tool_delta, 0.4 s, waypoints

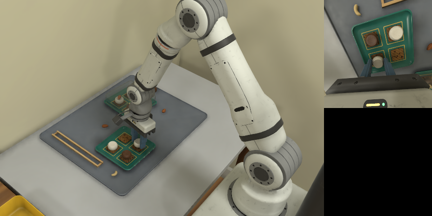R -13 935 905, 0 100 -1, -68 1 73, 33. Base. Camera 1774, 5 65 76, 100 -7 0

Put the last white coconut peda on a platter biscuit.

R500500509500500500515
